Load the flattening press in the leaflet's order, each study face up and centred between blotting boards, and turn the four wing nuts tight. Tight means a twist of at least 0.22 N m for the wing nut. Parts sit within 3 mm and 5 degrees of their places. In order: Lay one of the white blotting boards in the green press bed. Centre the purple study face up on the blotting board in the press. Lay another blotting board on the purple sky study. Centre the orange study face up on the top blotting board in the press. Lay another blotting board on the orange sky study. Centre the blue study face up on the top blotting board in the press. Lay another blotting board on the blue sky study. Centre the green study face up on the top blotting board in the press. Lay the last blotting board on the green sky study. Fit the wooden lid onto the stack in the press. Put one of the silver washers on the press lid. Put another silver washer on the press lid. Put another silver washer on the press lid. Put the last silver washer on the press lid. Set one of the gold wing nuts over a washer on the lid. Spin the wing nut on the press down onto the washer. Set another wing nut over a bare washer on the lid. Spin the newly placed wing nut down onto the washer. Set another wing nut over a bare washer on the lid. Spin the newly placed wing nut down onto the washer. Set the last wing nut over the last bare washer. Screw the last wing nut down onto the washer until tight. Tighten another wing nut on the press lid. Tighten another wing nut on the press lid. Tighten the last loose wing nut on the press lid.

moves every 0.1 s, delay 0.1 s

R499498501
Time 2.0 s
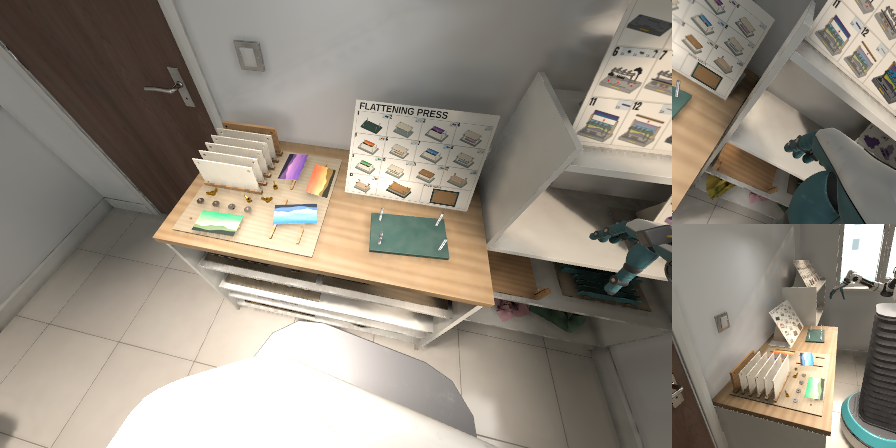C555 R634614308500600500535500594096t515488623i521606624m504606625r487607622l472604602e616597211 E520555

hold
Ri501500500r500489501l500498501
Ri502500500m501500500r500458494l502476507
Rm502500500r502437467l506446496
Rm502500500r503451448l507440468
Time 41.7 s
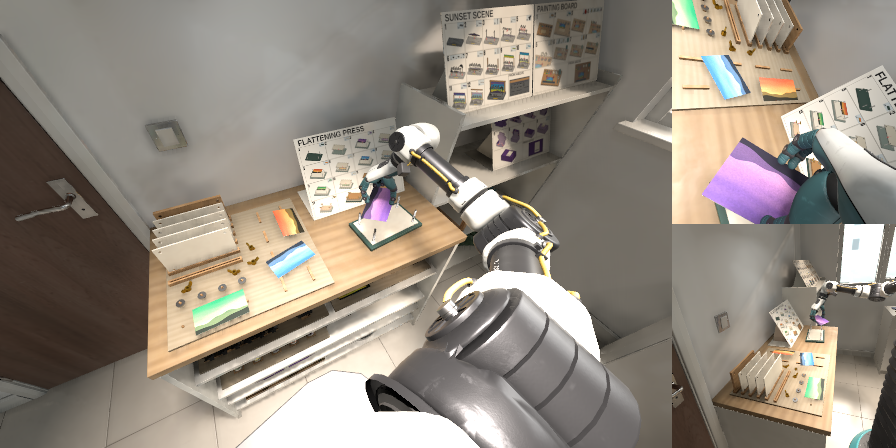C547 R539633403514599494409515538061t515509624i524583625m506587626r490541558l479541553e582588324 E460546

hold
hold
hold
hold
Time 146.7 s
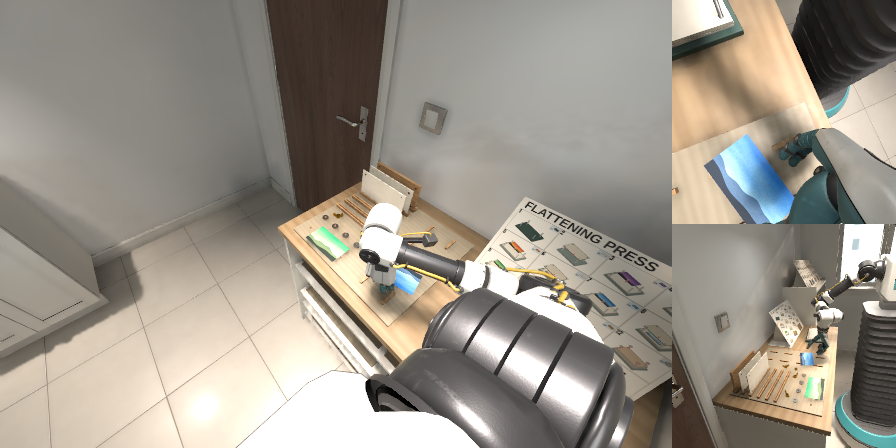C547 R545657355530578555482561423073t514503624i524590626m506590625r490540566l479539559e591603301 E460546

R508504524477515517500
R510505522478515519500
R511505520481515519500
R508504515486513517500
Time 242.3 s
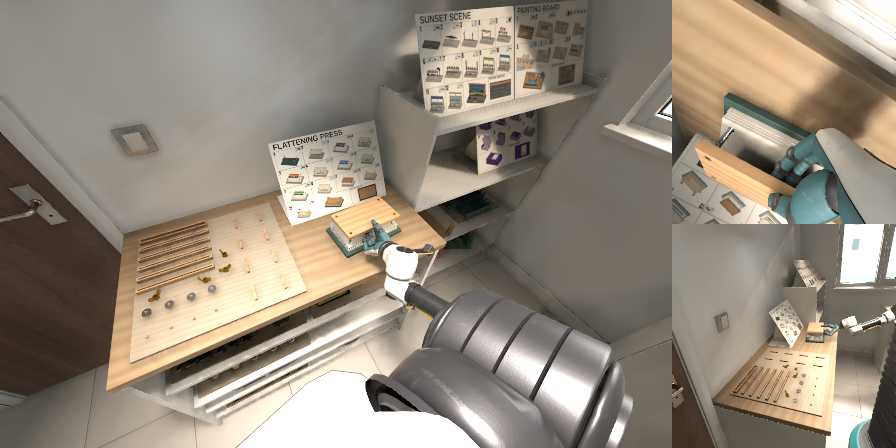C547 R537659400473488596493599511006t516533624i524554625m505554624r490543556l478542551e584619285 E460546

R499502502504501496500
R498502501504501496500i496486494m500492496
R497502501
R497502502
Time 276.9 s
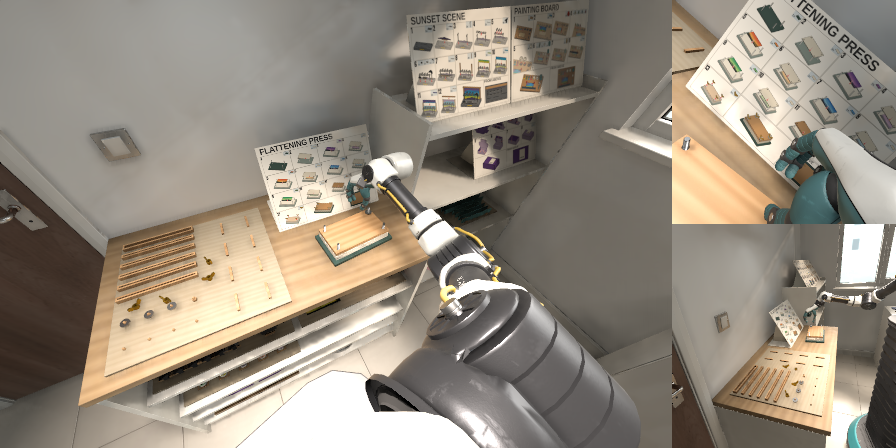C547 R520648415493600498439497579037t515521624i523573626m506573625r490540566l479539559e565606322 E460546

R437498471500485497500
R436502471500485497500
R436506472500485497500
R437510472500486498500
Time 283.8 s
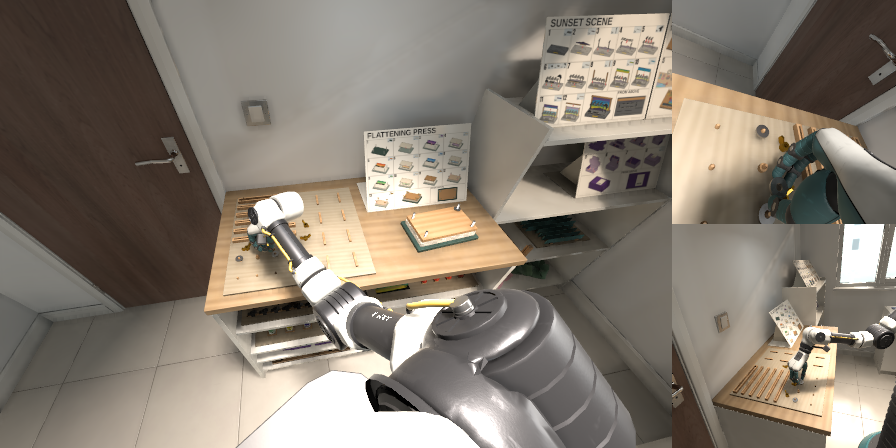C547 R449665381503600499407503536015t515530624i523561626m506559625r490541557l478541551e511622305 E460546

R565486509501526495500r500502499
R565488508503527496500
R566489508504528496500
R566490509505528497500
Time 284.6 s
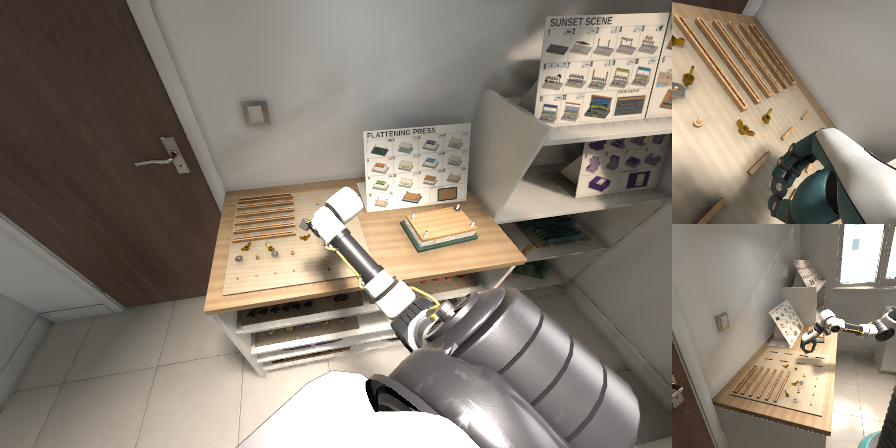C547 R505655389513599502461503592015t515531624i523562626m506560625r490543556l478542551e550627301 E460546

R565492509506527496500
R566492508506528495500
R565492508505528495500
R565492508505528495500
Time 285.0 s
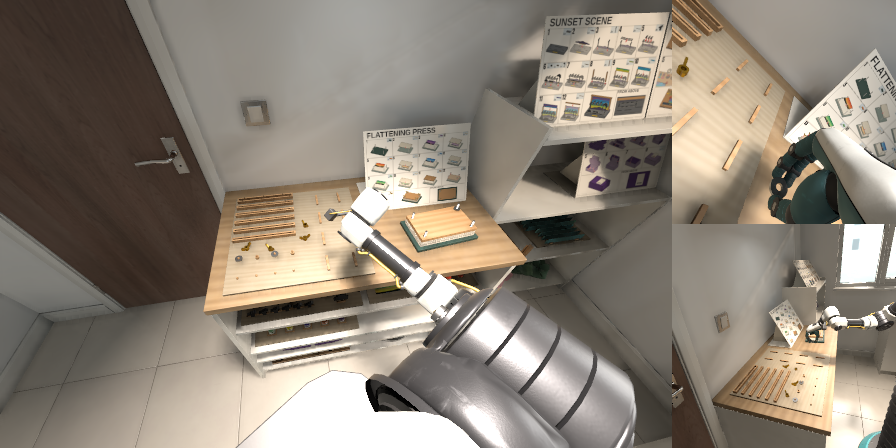C547 R533652393519598504499496600015t515531624i523562626m506560625r490543556l478542551e570620301 E460546

R565492508505528495500
R566492508505529494500
R565493507506530495500
R566494507507530496500
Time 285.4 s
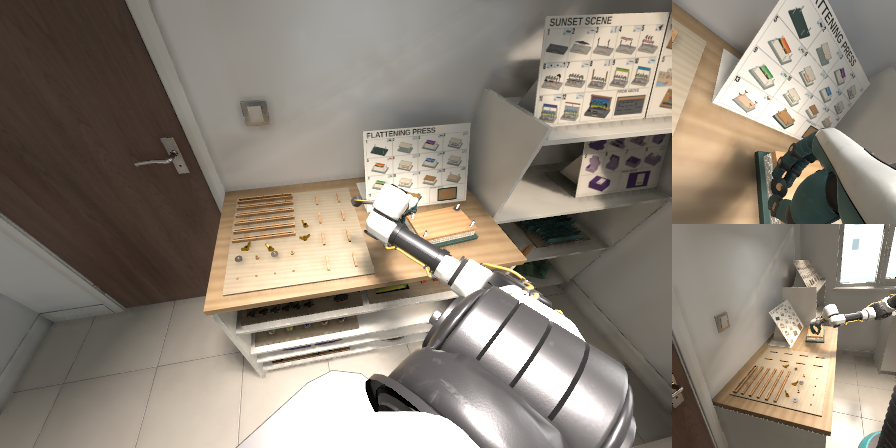C547 R560650397527596502537487592015t515531624i523562626m506560625r490543556l478542551e582609305 E460546

R566496507507529497500
R567499508508528497500
R565501507509526498500
R566504505511525500500
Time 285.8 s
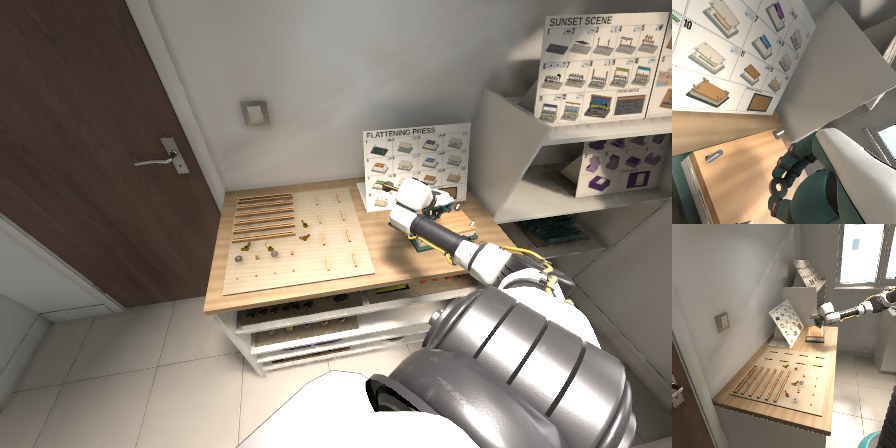C547 R584649400531595500567478571015t515531624i523562626m506560625r490543556l478542551e588601308 E460546

R565506503512523501500
R562508500511520502500
R551506499510516502500
R537504497508511501500
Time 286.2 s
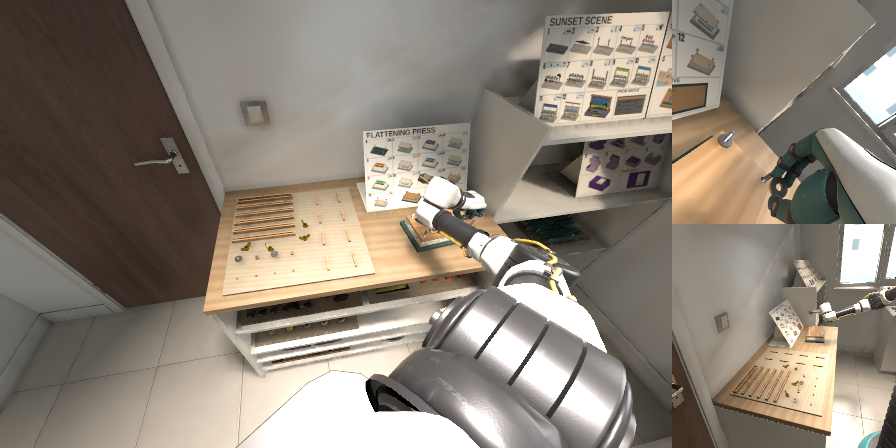C547 R615652402531595504588470537015t515531624i523562626m506560625r490543556l478542551e589597310 E460546

R520503497505507501500
R508501498
hold
hold
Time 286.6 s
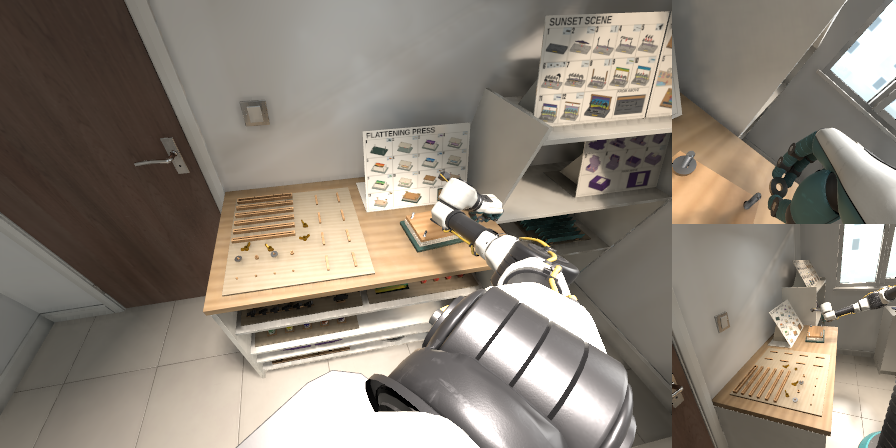C547 R626653402529595508592469523015t515531624i523562626m506560625r490543556l478542551e588597311 E460546

R498498498
hold
R497499500
R493500503500499499500
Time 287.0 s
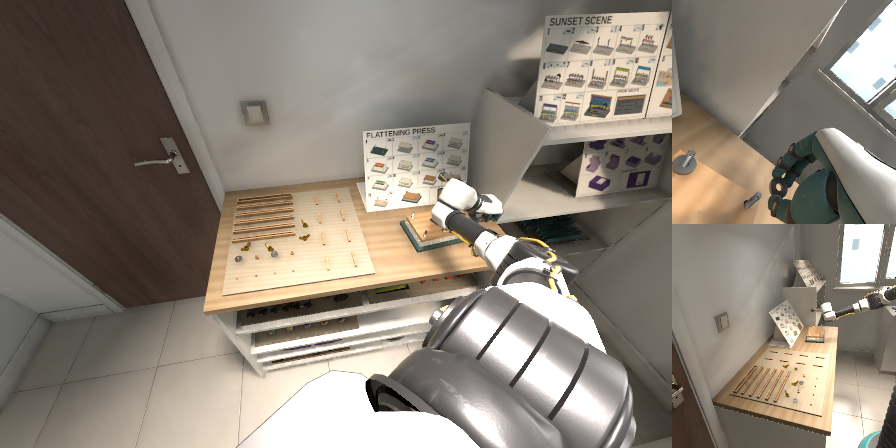C547 R626653402530595508592469524015t515531624i523562626m506560625r490543556l478542551e588597311 E460546

R490503505
R490505505
R492506503499500500500
R496504501
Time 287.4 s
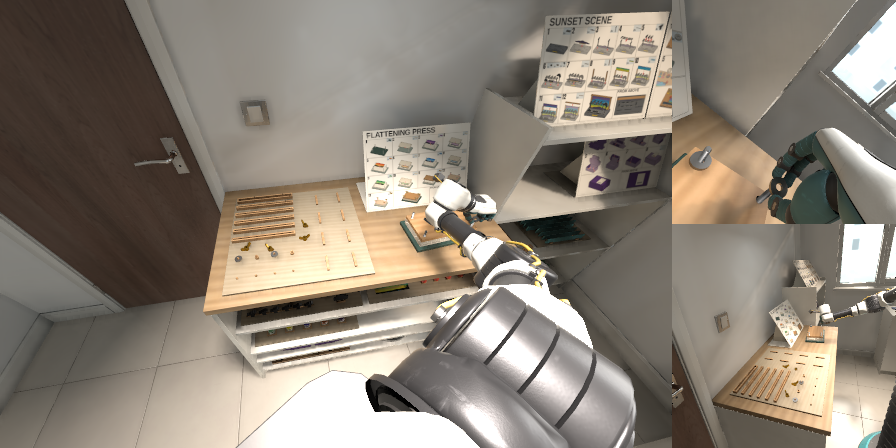C547 R623655404530595508592469524015t515531624i523562626m506560625r490543556l478542551e583601313 E460546

R500501500500500501500
R502500499500500502500
R503499499499500506500
R502499499497500511500
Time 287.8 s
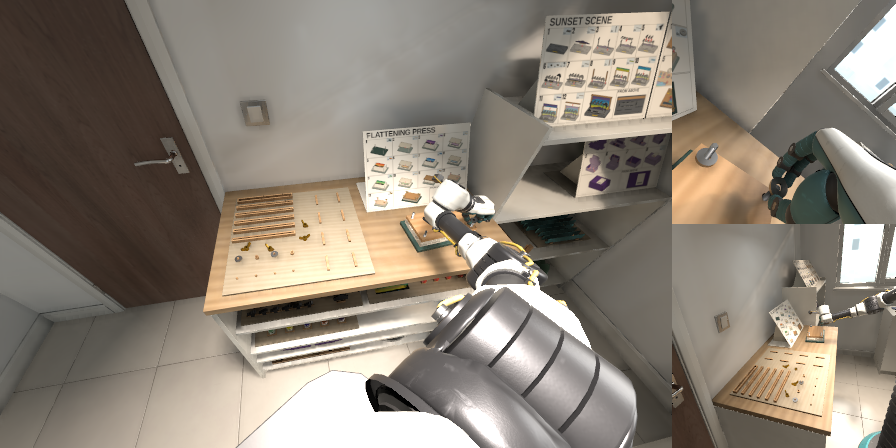C547 R623657405529595507592470525015t515531624i523562626m506560625r490543556l478542551e580602314 E460546

R502498499496500514500
R501499499496500515500
R501500499497500513500
R500500499497500511500
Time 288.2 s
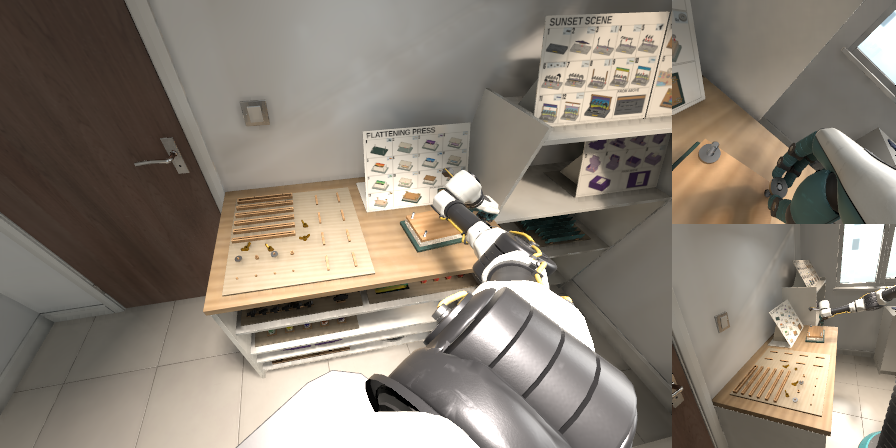C547 R623659405509600502596491526015t515531624i523562626m506560625r490543556l478542551e582598316 E460546

R500499498498500507500
hold
hold
hold
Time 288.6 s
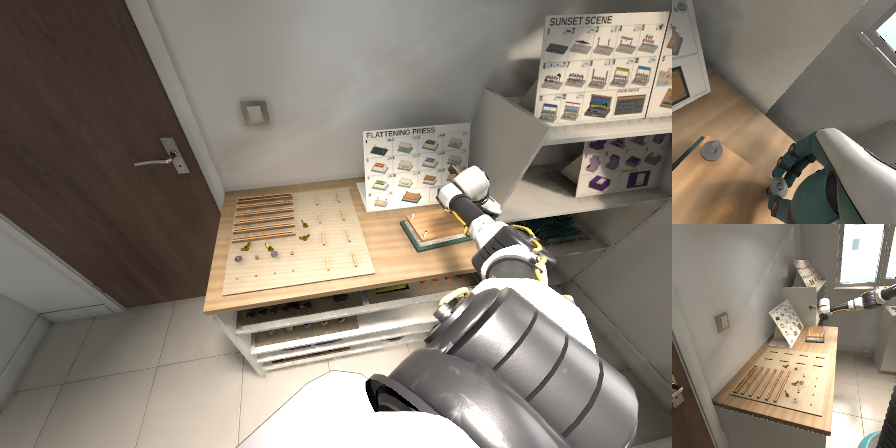C547 R623659405500600500597500526015t515531624i523562626m506560625r490543556l478542551e582596318 E460546

hold
hold
R497497497
hold
Rt503515495i499489496
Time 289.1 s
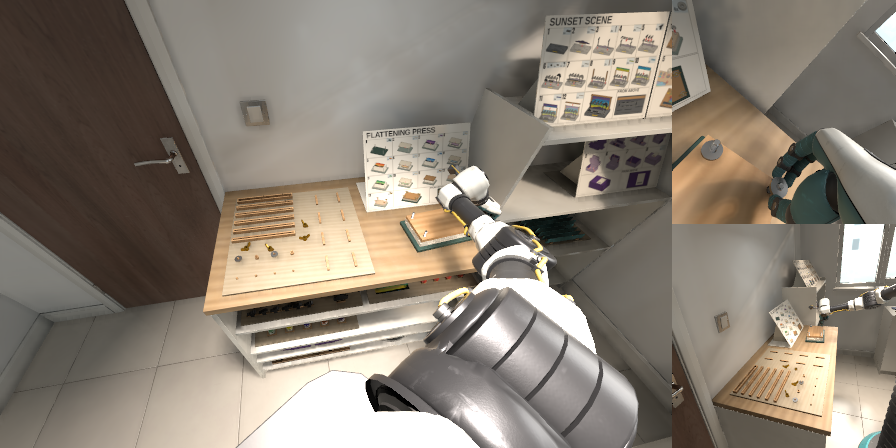C547 R623659405501600500597499526015t515531624i523562626m506560625r490543556l478542551e582596318 E460546

hold
hold
R498500498
R498502498
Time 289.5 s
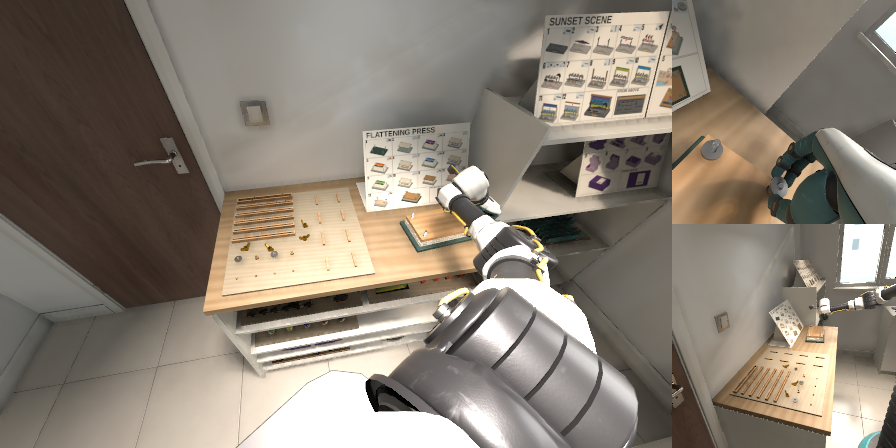C547 R623659405501600500597499526015t515531624i525562626m506560625r490543556l478542551e582596318 E460546

R498504498
R498503498t502511497i498491497m500495498
R498502498t500504499i499497499m500498499
Rt500499500i500501500m500501500
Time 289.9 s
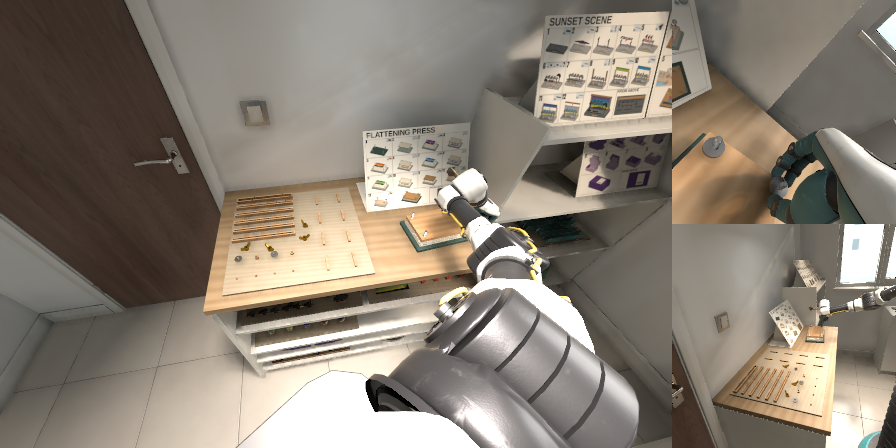C547 R623661405501600500597500526015t515531624i525562626m506560625r490543556l478542551e580597319 E460546

Rt500497500i500503500m500503500
Rt500495500i500505500m500505500
Rt500492500i500508499m500509499r500498503l500499504
Rt500496500i499505499r500499503l500499503
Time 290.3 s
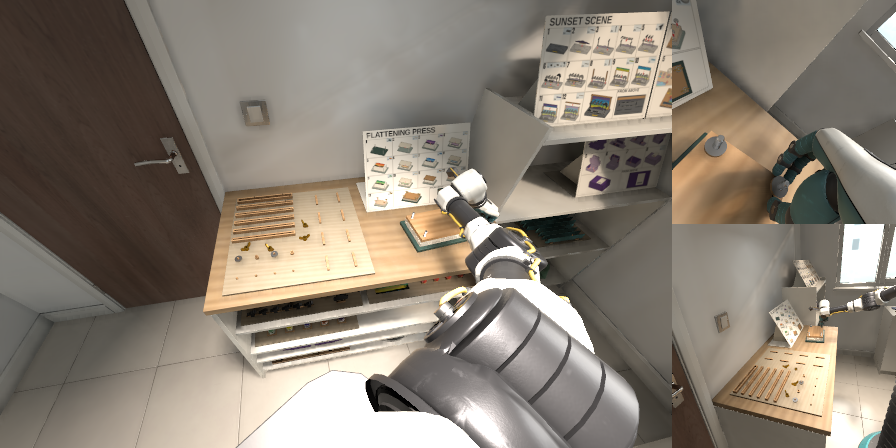C547 R623662405501600500597500526022t515528624i525565626m506564626r490543556l478542551e580597319 E460546

Ri499502500m500504500r500498506l501498506
R499496497m500500501r500499504l500499503
R499487497r500500502l500500503
R500478497m500499500r500500502l500500502
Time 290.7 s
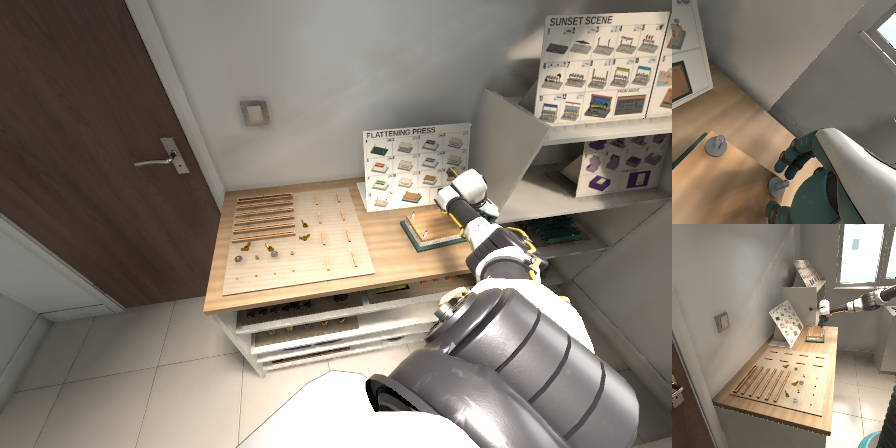C547 R623662405501600500597500526032t515524624i524570625m506571625r490541562l478539556e580597319 E460546

R500472498
R499475497r500500502
R498482498r500500502l501500501
hold
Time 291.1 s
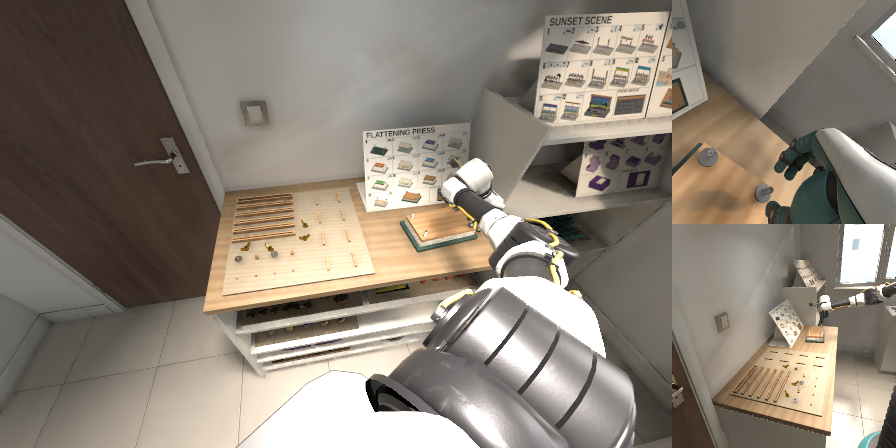C547 R623652405501600500597499526031t515524624i524570625m506570625r490541564l478539558e587591317 E460546

hold
Rr500499501
R497498498t500497501i500503500m500503500
R490496497499497500500
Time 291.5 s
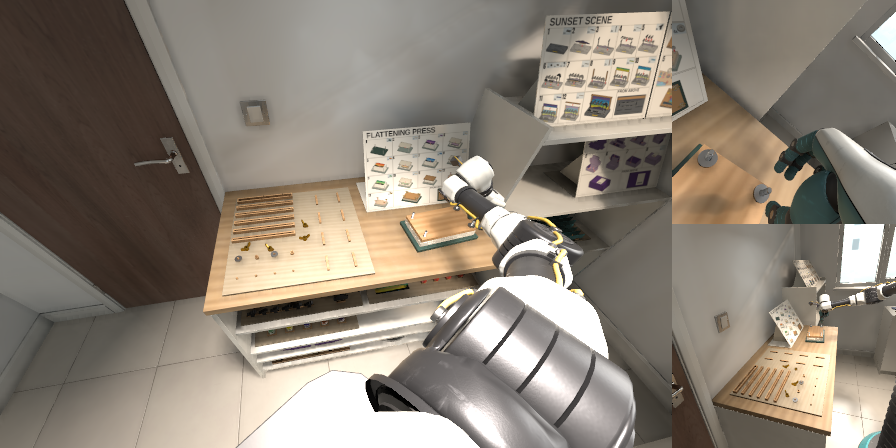C547 R623652405501600500597499526031t515524624i524570625m506570625r490540566l479539559e588590317 E460546

R479493497498494499500
R463490497496490497500
R449488496494485496500
R437489495493481496500
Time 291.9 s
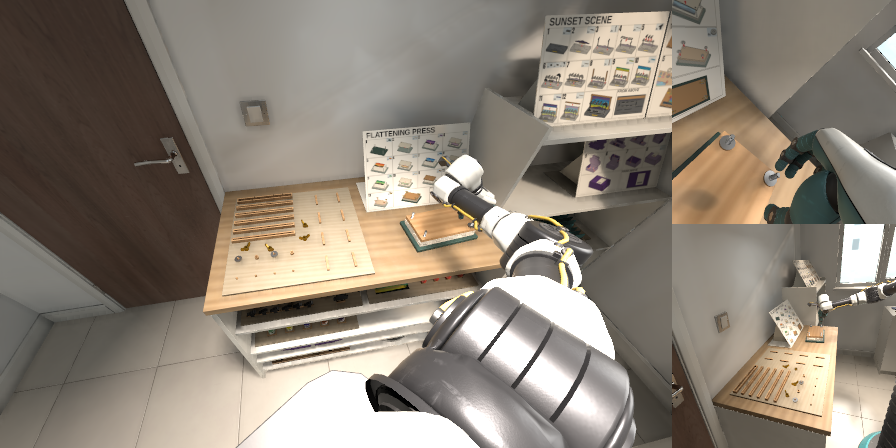C547 R615650404503600497594499533037t515521625i524573625m506573625r490540566l479539559e590589315 E460546

R434492494494479497500
R433496493495478498500
R434499491496477498500
R433502490497475499500
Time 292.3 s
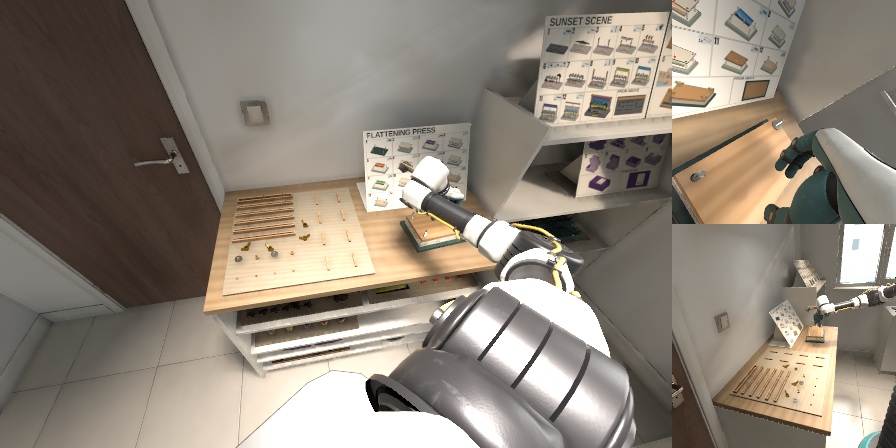C547 R586647402511599490578498562037t515521625i524573625m506573625r490540566l479539559e589593314 E460546

R434504490498475501500
R434506490499475502500
R434507490500475503500
R434508490500475503500
